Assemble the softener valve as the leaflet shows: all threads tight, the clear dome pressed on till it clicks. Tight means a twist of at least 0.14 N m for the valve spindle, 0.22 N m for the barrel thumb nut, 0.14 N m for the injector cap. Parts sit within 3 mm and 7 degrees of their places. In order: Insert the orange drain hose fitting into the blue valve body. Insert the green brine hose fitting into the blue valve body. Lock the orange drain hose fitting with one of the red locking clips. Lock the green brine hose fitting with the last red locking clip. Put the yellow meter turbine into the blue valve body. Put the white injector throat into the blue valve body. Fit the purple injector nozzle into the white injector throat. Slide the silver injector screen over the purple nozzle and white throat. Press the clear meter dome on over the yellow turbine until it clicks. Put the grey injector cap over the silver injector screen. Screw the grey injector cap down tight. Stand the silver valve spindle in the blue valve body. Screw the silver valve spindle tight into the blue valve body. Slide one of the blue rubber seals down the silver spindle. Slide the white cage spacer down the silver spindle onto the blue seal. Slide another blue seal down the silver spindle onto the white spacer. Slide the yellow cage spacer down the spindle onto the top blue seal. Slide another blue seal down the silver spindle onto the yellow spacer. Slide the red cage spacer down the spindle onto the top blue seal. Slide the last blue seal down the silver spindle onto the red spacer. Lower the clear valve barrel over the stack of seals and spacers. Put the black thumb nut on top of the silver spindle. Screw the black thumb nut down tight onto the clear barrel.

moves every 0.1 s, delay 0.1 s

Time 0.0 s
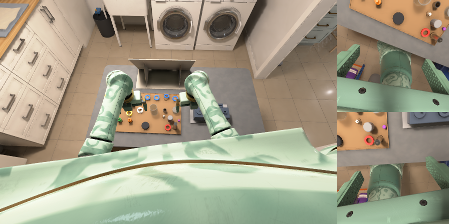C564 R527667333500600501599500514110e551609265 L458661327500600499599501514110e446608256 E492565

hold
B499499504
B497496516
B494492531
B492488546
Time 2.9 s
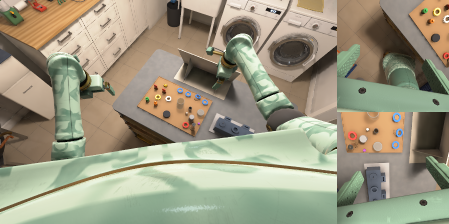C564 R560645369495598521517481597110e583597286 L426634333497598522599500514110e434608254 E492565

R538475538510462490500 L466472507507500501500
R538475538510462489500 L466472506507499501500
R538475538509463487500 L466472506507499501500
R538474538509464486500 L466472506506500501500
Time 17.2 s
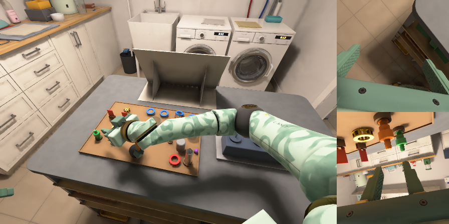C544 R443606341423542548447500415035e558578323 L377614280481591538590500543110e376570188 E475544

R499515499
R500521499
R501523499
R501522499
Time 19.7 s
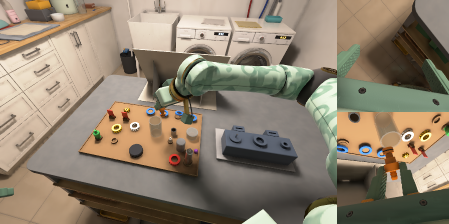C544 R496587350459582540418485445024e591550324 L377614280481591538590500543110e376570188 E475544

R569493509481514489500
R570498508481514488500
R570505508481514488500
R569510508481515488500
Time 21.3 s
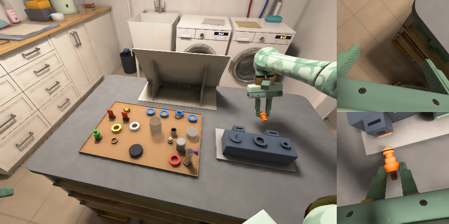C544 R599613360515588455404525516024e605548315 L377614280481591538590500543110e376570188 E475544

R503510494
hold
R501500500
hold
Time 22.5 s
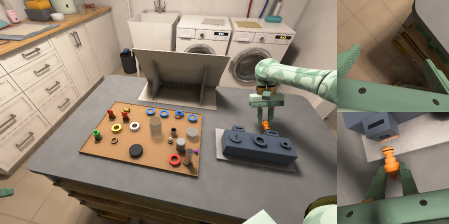C544 R601619355515587454405526518024e608549313 L377614280481591538590500543110e376570188 E475544

R500500494
R499500494500501500500
R499500494
R500500494
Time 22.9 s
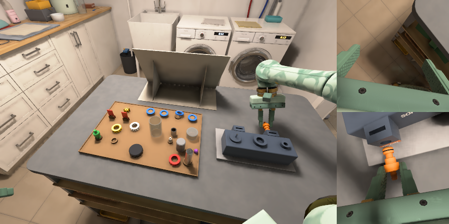C544 R601619353515587454405526519024e610549311 L377614280481591538590500543110e376570188 E475544

R500499494
R499499494499500501500
R499500494
R499500494
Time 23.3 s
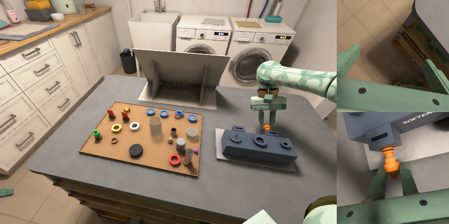C544 R601619350514587453405526518024e612548310 L377614280481591538590500543110e376570188 E475544

R499499494
R499499494
R499500494
R499500494
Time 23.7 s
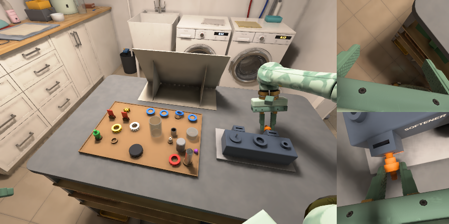C544 R600619348514587453405526518024e613548308 L377614280481591538590500543110e376570188 E475544

R499500494
R499499494
R499499494
R499500495
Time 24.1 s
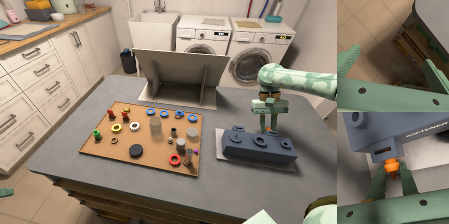C544 R600619345514587453405526518024e615547307 L377614280481591538590500543110e376570188 E475544

R500500495
R500499495
hold
hold
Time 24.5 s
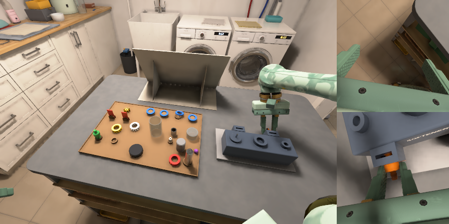C544 R600619344514587453405526519024e616547305 L377614280481591538590500543110e376570188 E475544

hold
R500499499500500500500
hold
hold
hold
R500499499500500500500
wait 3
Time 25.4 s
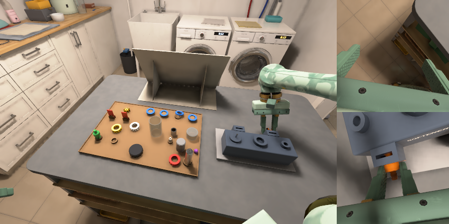C544 R600619344514588454405525519024e616547305 L377614280481591538590500543110e376570188 E475544

R500500499500500500515
R500500498499500500511
R500500497
hold
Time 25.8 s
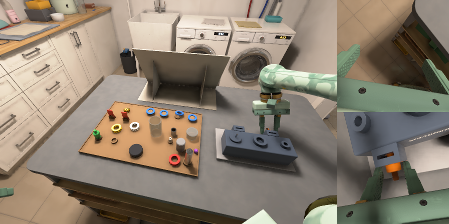C544 R600619344514587453405526518035e616547305 L377613280481591538590500543110e376570188 E475544

hold
R498500499
hold
hold
R498500500
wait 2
R498499500
R498497501500501500500
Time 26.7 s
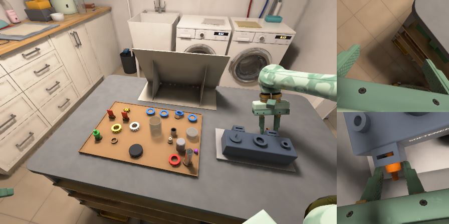C544 R600619344515587453405526518035e616547305 L377614280481591538590500543110e376570188 E475544

R498488501
R496477500
R491465499502499501500
R481460500505497502500
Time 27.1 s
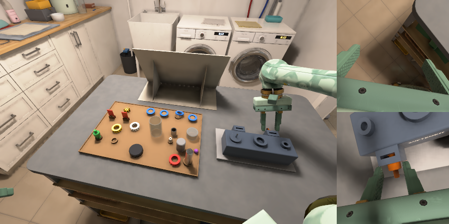C544 R599613344515587453405526519035e616546305 L377614280481591538590500543110e376570188 E475544

R462468501510495503500
R445481501513494504500
R436489502516492504500
R433492502517492505500
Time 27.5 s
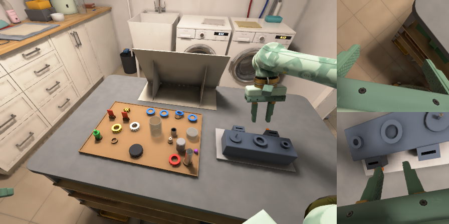C544 R582601344514594469403519515035e618543303 L377614280481591538590500543110e376570188 E475544

R432493502517492506500
R432493501517492506500
R432493502517492505500e479499522
R432494502517491505500
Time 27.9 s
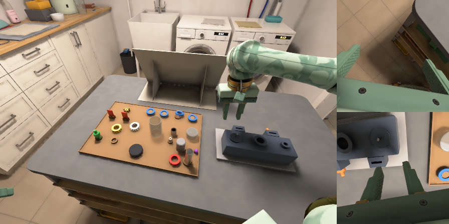C544 R554598345509599495401509507035e613543309 L377614280481591538590500543110e376570188 E475544

R432495502518491506500
R431496501518491506500
R431498501518492506500
R431500501518492505500
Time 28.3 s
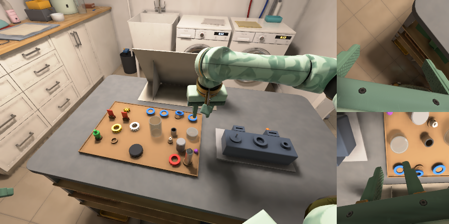C544 R526596346501598521400502496035e599544320 L377613280481591538590500543110e376570188 E475544

R431503501518491505500
R431505501518491506500
R431507501518491506500
R431508501518491505500
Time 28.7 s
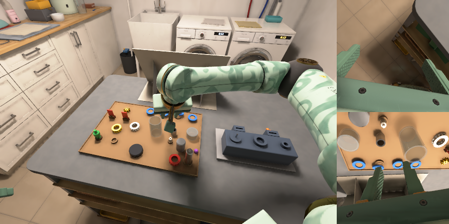C544 R497597346490589544401497484035e578548329 L377613280481591538590500543110e376570188 E475544

R432510500518491505500
R432511499518491506500
R433512499518491506500
R432512499518491506500
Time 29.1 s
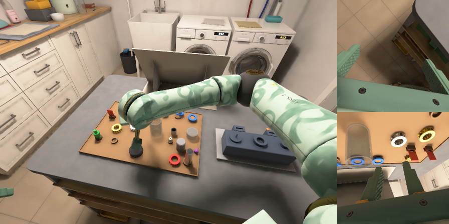C544 R469601346478575563404496471035e554556331 L377613280481591538590500543110e376570188 E475544

R433512499519491505500
R434511498518491505500
R438509498517491505500e452508480
R446508498515492505500e458505480
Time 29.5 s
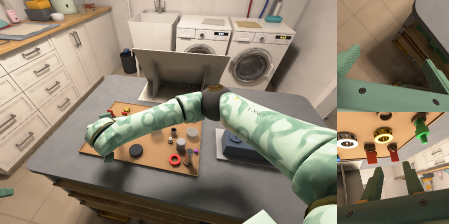C544 R441606346466556576408498460035e532563325 L377614280481591538590500543110e376570188 E475544

R460505498511494504500
R475504498507496503500
R488502498
hold
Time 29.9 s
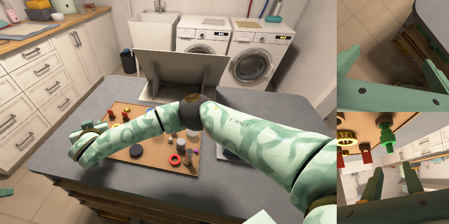C544 R427608345458543580411500454035e519565318 L377614280481591538590500543110e376570188 E475544

R500500500501499500500
hold
hold
R501505499
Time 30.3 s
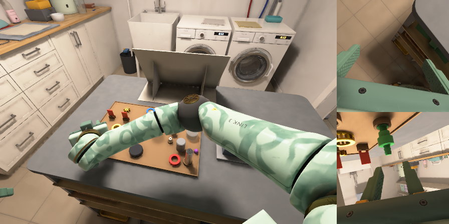C544 R426608345457542580412500453035e518565317 L377614280481591538590500543110e376570188 E475544

R502511498
R502518498
R502520499
R501518499
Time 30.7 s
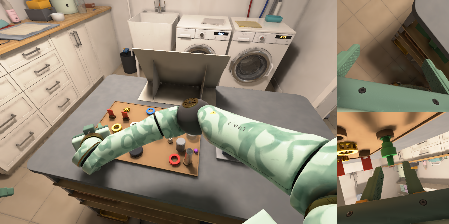C544 R427614345457542580412500453035e518568316 L377614280481591538590500543110e376570188 E475544

R501513498499499500500
R500506499
R500502500500500500482
hold
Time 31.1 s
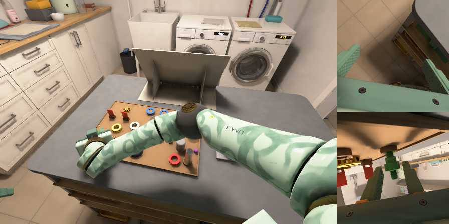C544 R427619345457543580412500452035e518570315 L377614280481591538590500543110e376570188 E475544

hold
hold
hold
hold
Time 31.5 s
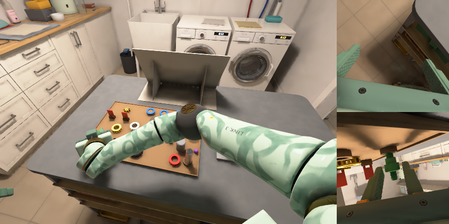C544 R427619345457542580412500453024e517570315 L377614280481591538590500543110e376570188 E475544

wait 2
R501498500500500500493
R501491500
R501482500
R505471500499501500500e506485510
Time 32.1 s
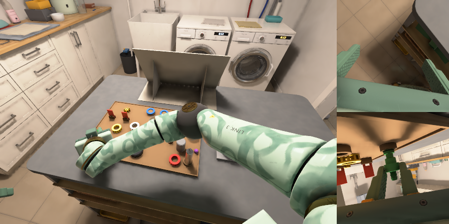C544 R427616345457543580412500453024e518570315 L377614280481591538590500543110e376570188 E475544

R513464502497503499500
R533469505492506496500
R552480507487510494500
R563486508484511494500e543490520
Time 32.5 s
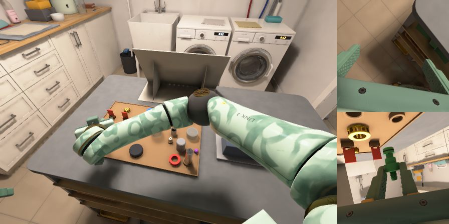C544 R437604346463550578409500458024e524564321 L377614280482591538590500543110e377570188 E475544

R564487508483511494500
R564487507482511494500
R565487507481510494500
R565488507480509494500
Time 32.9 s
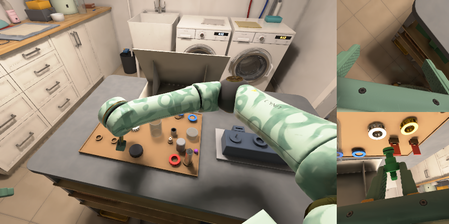C544 R463599349479570568404498471024e543560329 L377614280482591538590500543110e376570188 E475544

R565490506480509495500
R564492505479508496500
R565494505479507498500
R565495505478507499500
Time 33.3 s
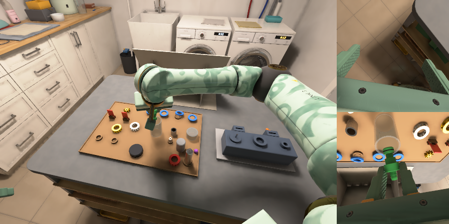C544 R490595352490588547402498482024e565553331 L377614280482591538590500543110e376570188 E475544

R565498505478506500500
R564500505478505501500
R564502505479505502500
R563504504479506503500
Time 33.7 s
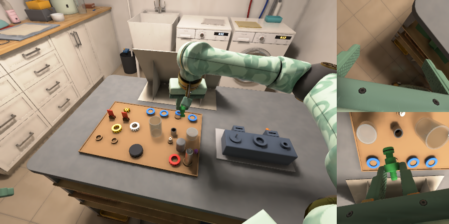C544 R516595355492598519401494491024e588549326 L377614280482591538590500543110e376570188 E475544

R563506504479505504500
R563508505479505505500
R562508505480505506500
R561508505481505508500
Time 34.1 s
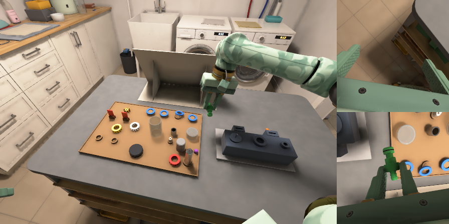C544 R542598357486598489401486501024e604548316 L377614280482591538590500543110e376570188 E475544

R559509505482505508500
R554515505484505508500
R545523504487504507500
R529532502492503504500
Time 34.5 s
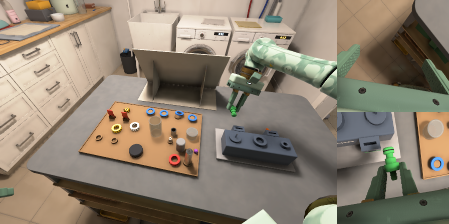C544 R566603359473590466404476513024e610548311 L377614280481591538590500543110e376570188 E475544

R513538501
R504534500
R501524500500500500500
R500511499
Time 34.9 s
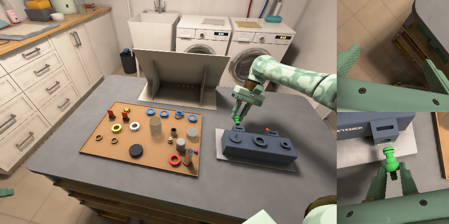C544 R571617360470587462405474516024e608554312 L377614280481591538590500543110e376570188 E475544

R500503499
hold
hold
hold
R500500498
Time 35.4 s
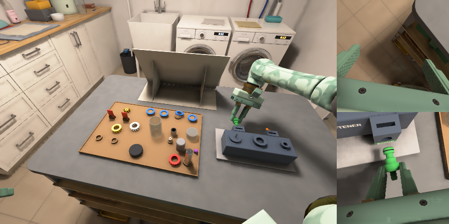C544 R571619360470587462405474516024e607555312 L377614280481591538590500543110e376570188 E475544

R499500496
R499500495
R499500495
R499500495
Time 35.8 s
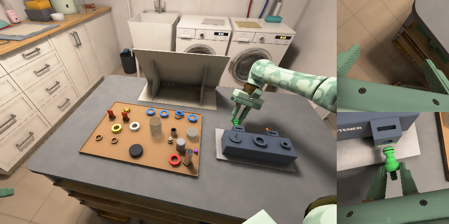C544 R571619358470587462405474516024e608555312 L377614280481591538590500543110e376570188 E475544

R498500495
R499499494
R499499494
R499500494
